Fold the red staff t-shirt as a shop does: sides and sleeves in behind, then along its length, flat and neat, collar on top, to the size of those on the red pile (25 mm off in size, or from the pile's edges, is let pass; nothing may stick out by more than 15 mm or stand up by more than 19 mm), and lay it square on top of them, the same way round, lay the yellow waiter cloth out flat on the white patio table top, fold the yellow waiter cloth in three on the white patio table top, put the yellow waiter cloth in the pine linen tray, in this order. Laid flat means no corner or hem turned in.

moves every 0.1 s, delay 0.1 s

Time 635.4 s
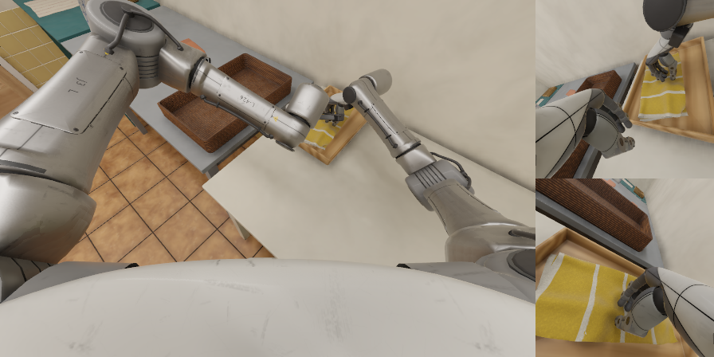C561 R569650402506600493447509584016t516535634i525567636m506567635r489567631e604606301 L525626364500600500504500400016t516465634i525434635m506433636r489433631e442545338 E500560

hold
hold
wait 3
R500500500
R500500501i500499500
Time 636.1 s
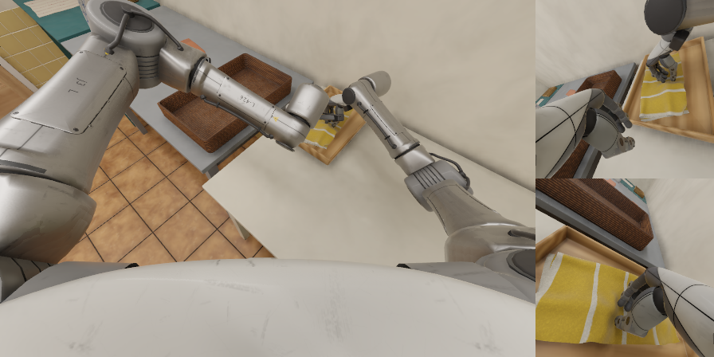C561 R569650402506600493447509584016t516535634i525567636m506567635r489567631e604606302 L525626364500600500504500400016t516465634i525434635m506433636r489433631e442545338 E500560

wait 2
Ri500501500
R499500499
R499501499
R499502499
Ri501502500
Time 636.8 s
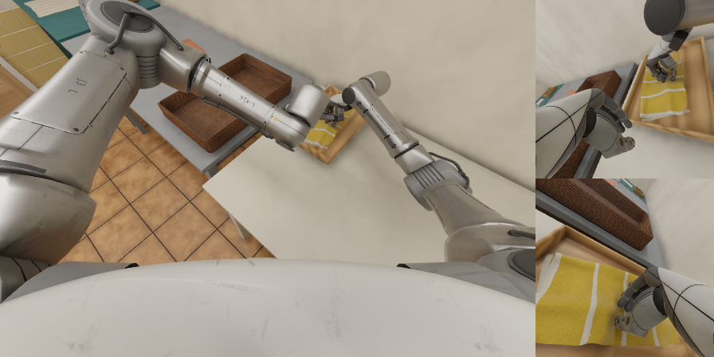C561 R569651403506600493447509584015t516535634i525565635m506566635r489567631e604606302 L525625364500600500504500400016t516465634i525434635m506433636r489433631e442545338 E500560

R500502498
hold
Ri500503501m500502501
R499503499
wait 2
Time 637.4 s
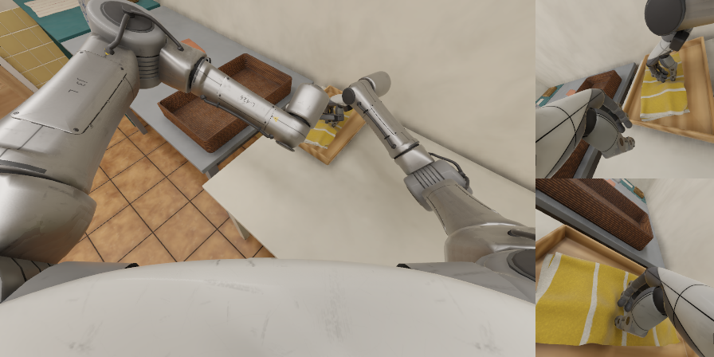C561 R569651403506600493447509584015t516535634i525566635m506566635r489567631e604607302 L525625364500600500504500400016t516465634i525434635m506433636r489433631e442545338 E500560

Ri500503502
hold
Ri500504502m500503501
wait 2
R500499499i501505501m501502501
R500498498
R499493499
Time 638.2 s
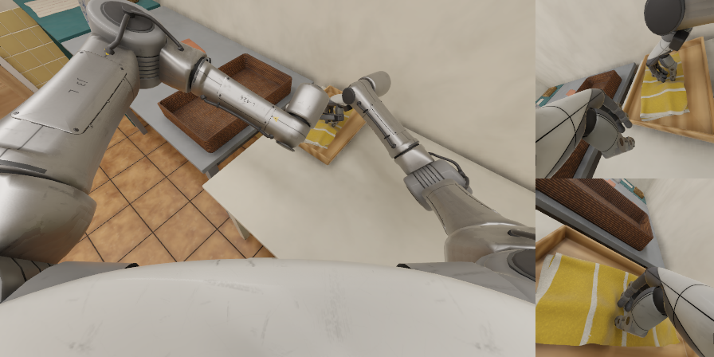C561 R569650403506600493447509584017t516535634i525567636m507568636r489567631e604606302 L526626364500600500504500400016t516465634i525434635m506433636r489433631e442545338 E500560

R499486499
R501480499i500499500m499500500
R504478498i500497499m499499499
R508478498
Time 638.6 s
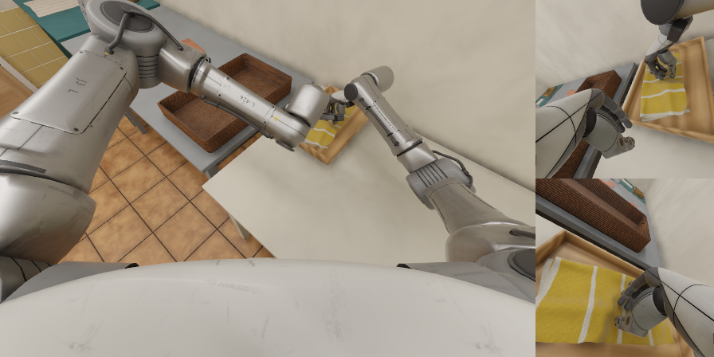C561 R569644402506600493447509584018t516535634i525569636m507568636r489567631e606604302 L525625364500600500504500400016t516465634i525434635m506433636r489433631e442545338 E500560

R511481499
R512482499m500499500
R513482498
R514483498
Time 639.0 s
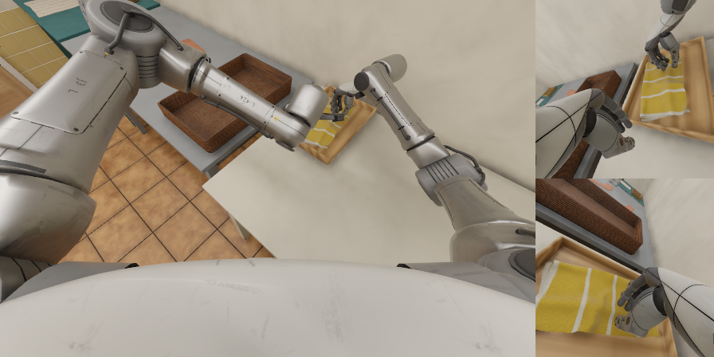C561 R574636402506600493447509584016t516535634i525567635m506567635r489567631e609600303 L525626364500600500504500400016t516465634i525434635m506433636r489433631e442545338 E500560

R515483497
R515484497
R515485497
R514487497
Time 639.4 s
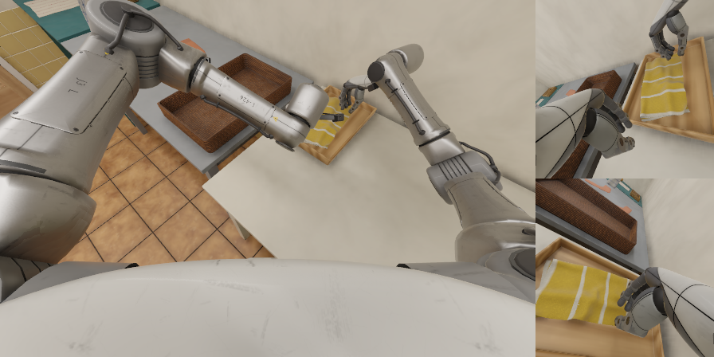C561 R582630401506600493447509584016t516535634i525567635m506566635r489567631e614597302 L525626364500600500504500400016t516465634i525434635m506433636r489433631e442545338 E500560

R512489497
R509492498
R505495499
R502497499
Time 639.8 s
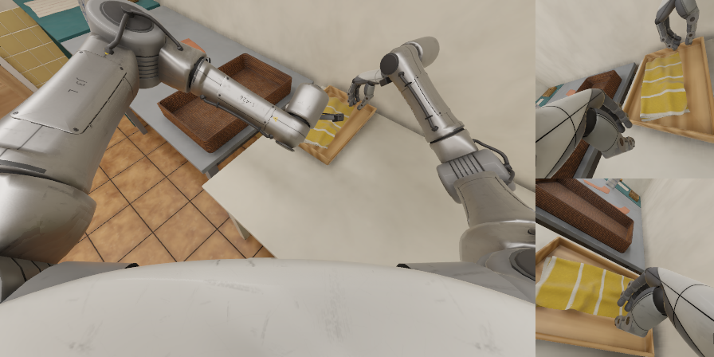C561 R586626401506600493447509584016t516535634i525567635m506566635r489567631e616595301 L525626364500600500504500400016t516465634i525434635m506433636r489433631e442545338 E500560

hold
hold
R499499499 L501499500500499500500
R499500500 L504500501500498500500
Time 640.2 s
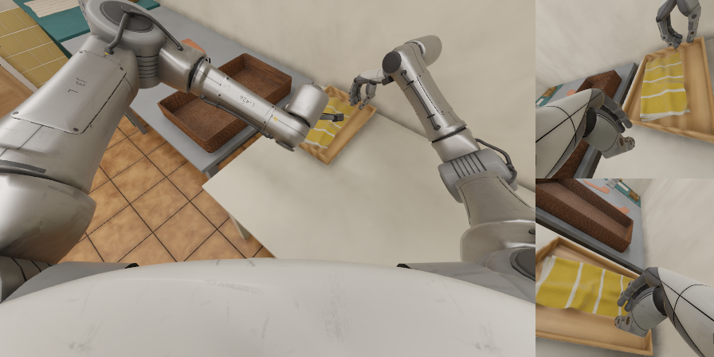C561 R587626401506600493447509584016t516535634i525567635m506566635r489567631e616595301 L526626364500600500505500400016t516465634i525434635m506433636r489433631e442545338 E500560

R499502503500499499500 L509501503499495499500
R499504505500498499500 L514502505498493499500
R500505506500498500500 L517504508497492500500
R500506507500498500500 L519505508497490500500
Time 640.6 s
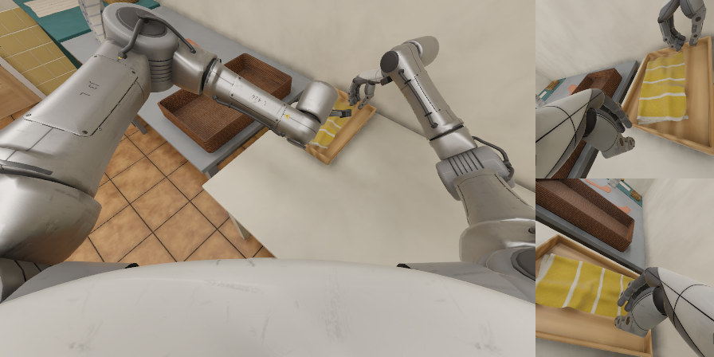C561 R587628403507599493445510583016t516535634i525567635m506566635r489567631e615594303 L532627366500600496514496401016t516465634i525434635m506433636r489433631e450548337 E500560

R500507508500497499500 L519505508497490499500
R500507509499497499500 L519506508497490498500
R500507509499498499500 L519507508497490498500e527508494
R500508510500498499500 L518508507497490498500
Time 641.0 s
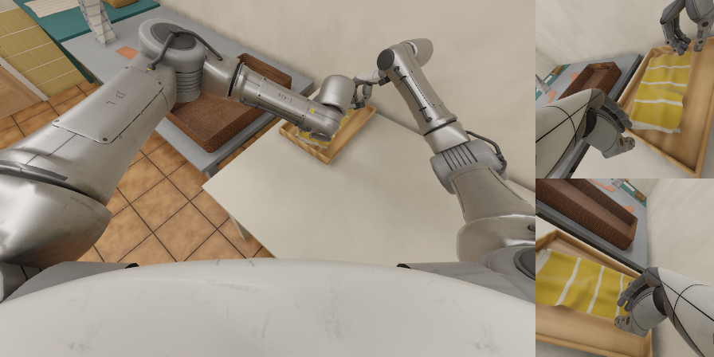C561 R588632407508599491442512581016t516535634i525567635m506566635r489567631e611592307 L540631370503600491529490405016t516465634i525434635m506433636r489433631e461552335 E500560

R500509510500497499500 L519507506497490498500
R500508510499497499500 L519508506497490498500
R500507512499497498500 L518509506497491498500
R500508512500497498500 L518510506497491497500
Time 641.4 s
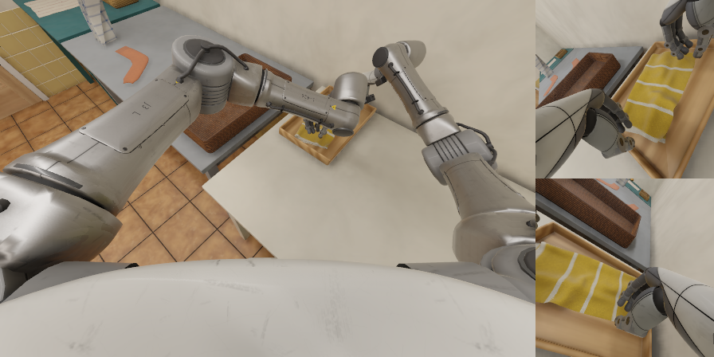C561 R588636413510599490438514578016t516535634i525567635m506566635r489567631e605590313 L549635373507599485543484411016t516465634i525434635m506433636r489433631e473557332 E500560

R500508512500498499500 L517511505498491496500
R500509511499498499500 L516513504498491497500
R500513509500497499500 L513516503499492498500
R500516507500497499500 L509518502500494498500
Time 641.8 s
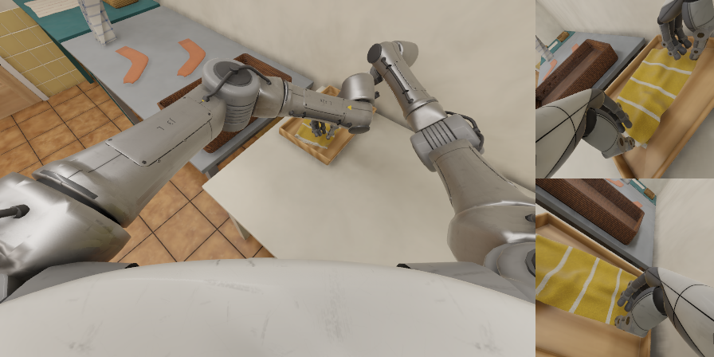C561 R589642418511599489435515575016t516535634i525567635m506566635r489567631e598586319 L557641375513598482553478418016t516465634i525434635m506433636r489433631e484564325 E500560

R500517504 L505518501500496499500
R498514501501499499500 L501516500501497500500
R499510499 L500512499
R499505498 L499506498
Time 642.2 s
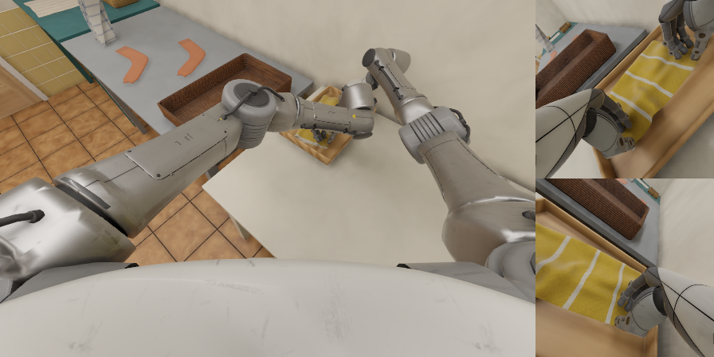C561 R589649420512599489434516574016t516535634i525567635m506566635r489567631e592584322 L559649376514597483557478421016t516465634i525434635m506433636r489433631e490569321 E500560

R498501497
R498499497
hold
L499499499
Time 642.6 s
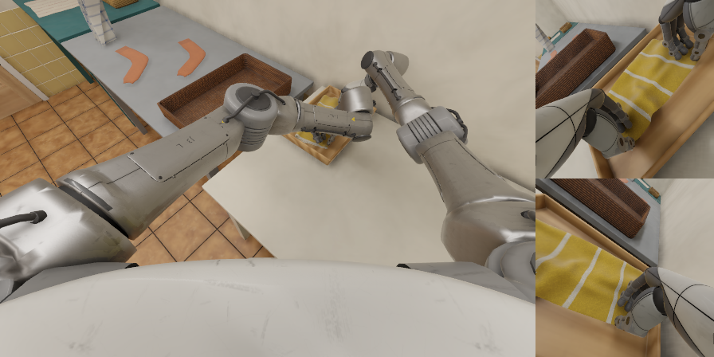C561 R589650420512599490434516574016t516535634i525567635m506566635r489567631e592585322 L559649376515598483557478421016t516465634i525434635m506433636r489433631e490570321 E500560

hold
hold
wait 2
R498498496
R498497495
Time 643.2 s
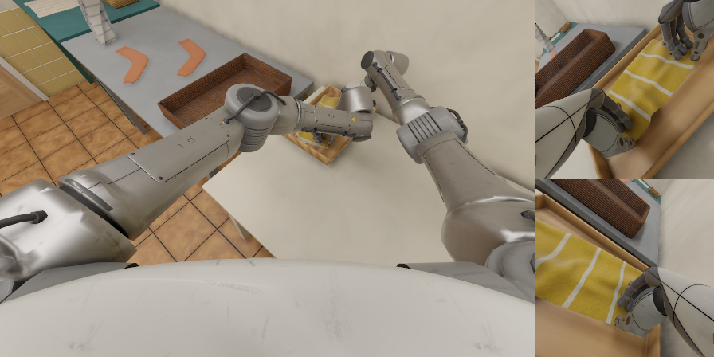C561 R589650420512599490434516574016t516535634i525567635m506566635r489567631e592585322 L559649376515598483557478421016t516465634i525434635m506433636r489433631e490570320 E500560

hold
hold
hold
hold
R499499498 L498499498
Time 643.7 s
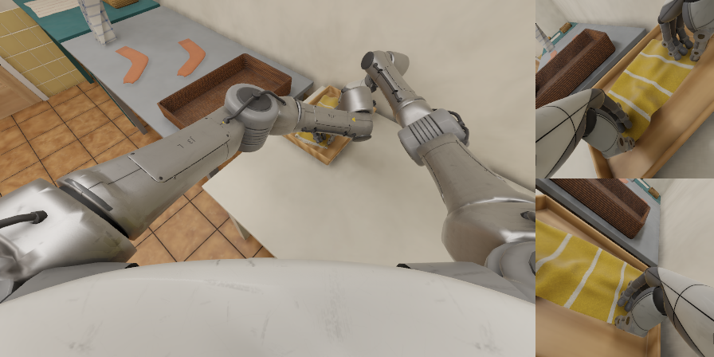C561 R589649419512599490434516574016t516535634i525567635m506566635r489567631e593585321 L559649376515598483557478421016t516465634i525434635m506433636r489433631e490570320 E500560

R499500497 L499500498
R499501497 L499501498
R499502497 L499501497
R499501497 L498501497
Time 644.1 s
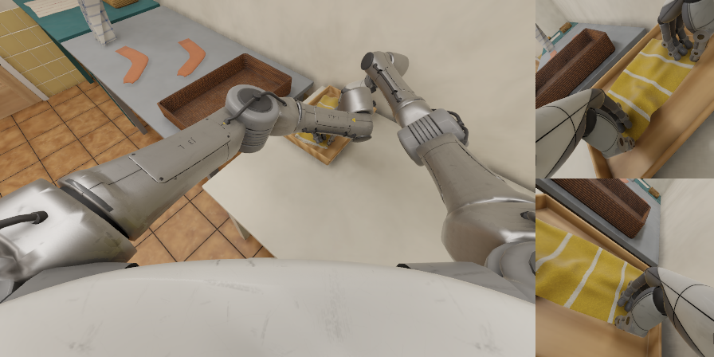C561 R589650419512599490434516574016t516535634i525567635m506566635r489567631e593586321 L559650376514598483557478421016t516465634i525434635m506433636r489433631e490570320 E500560

R499501497 L498501498
R500502497i499500500 L499501498
R500503497 Li500499500
hold
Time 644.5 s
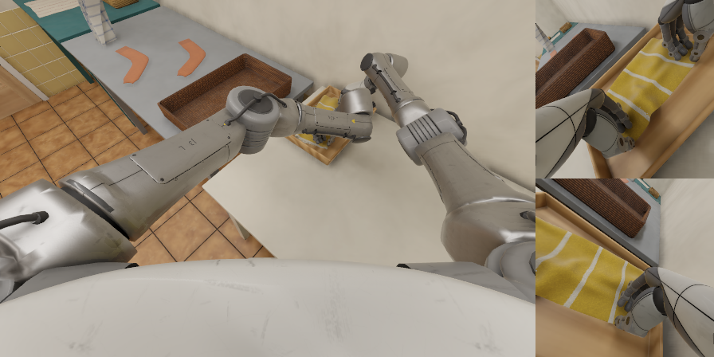C561 R589651420512599490434515574015t516534634i525565635m506566635r489567631e592585322 L559650376515598484557478421015t516465634i525434635m506434635r489433631e491571320 E500560

Ri500502501 L499501498
hold
Ri501503501m500501500 L499501498m500499500
Ri501504501 Li500498501
Ri501505502
hold
R500502496 L498501498
R501502495499501500500i501506502 L498501498499502500500
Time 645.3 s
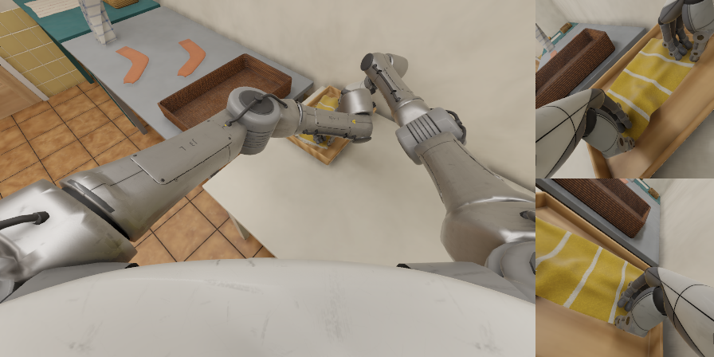C561 R589651420512599490434515574015t516535634i525565635m506567635r489567631e592585322 L559650377514598484557479421016t516466634i525434635m506433635r489433631e491571320 E500560

R503502494499502500500 L497502498499503500500
R503502494 L497501497499503499500m500499501
R503502494500502499500 L496501497500503500500i500497501
R503502494i500502500 L496502498500503500500
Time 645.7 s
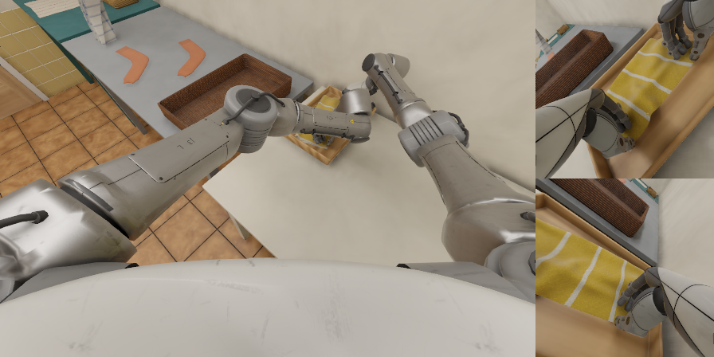C561 R590650419511599490436515575017t516535634i525569636m506567635r489567631e595587320 L559650376514597483554478419015t516466634i525434635m506433635r489433631e489571322 E500560

R504502494499502499500 L497502498499503500500
R504502494499502499500i500500499 L497501498499504500500i500496501m501498501
R504501494499502500500 L496501498499504500500
R504501494500502500500i500499500 L496502498500503500500
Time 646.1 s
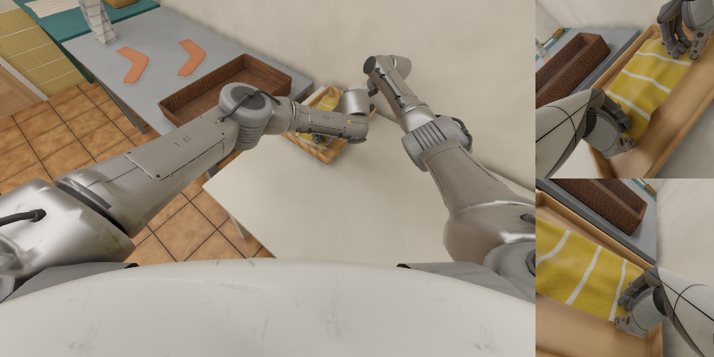C561 R592651417511599489438515577017t516535634i525569635m506567635r489567631e597589318 L558650376513598482549478416015t516466634i525434635m507434635r489433631e486570323 E500560

R503500495500503500500 L496501498500503500500m500498501
R503500495 L496501497499503500500i501495501
R503501495500502499500i500499500 L496501498499503500500
R503501495500502499500 L496502498500503500500
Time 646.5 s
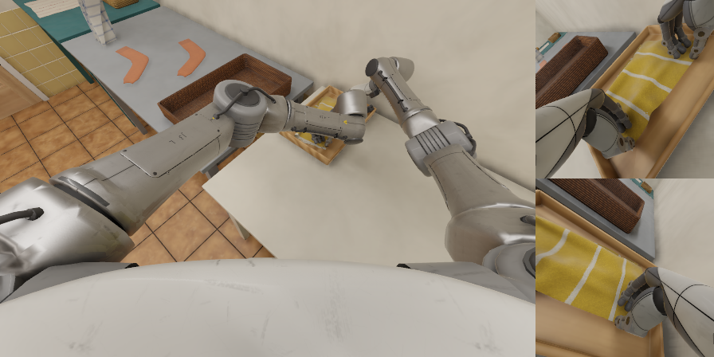C561 R593651416511599489440515579016t516535634i525568635m506567635r489567631e599590316 L557650375512598482546478414016t516466634i525434635m507434635r489433631e484570324 E500560

R503501496 L496502498500503500500
R502501497499501500500 Lm499498501
hold
hold
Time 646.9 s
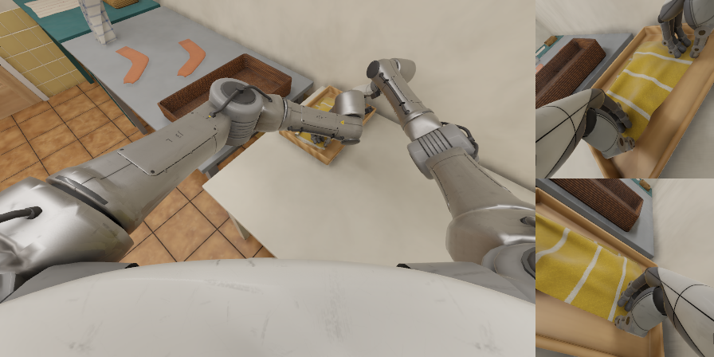C561 R594651415510599489442515580016t516535634i525566635m506567635r489567631e600591316 L556650375512598482543478412016t516466634i525433635m506434635r489433631e482570325 E500560

R499499498 L498499498m500497501
R499496498i499501501 L498496498
R500490498 L498491499
R499483498 L498485499i500499500m501500500
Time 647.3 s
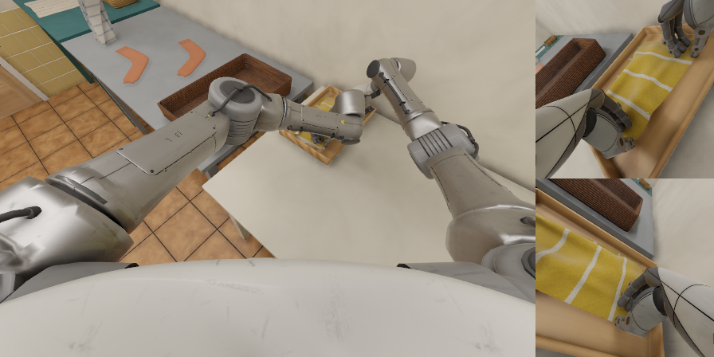C561 R594650415511599488442516580016t516535634i525567636m506567635r489567631e601590315 L556649375512598481543478412018t516466634i525430636m506431636r489433631e482569325 E500560

R498479497i500499499 L497480498i499503500m500502500
R498478496501501500500i501499499 L495478498501501501500i499503499m500502499
R500478494 L492479498502503501500
R500480493501501501500 L491482498503504502500
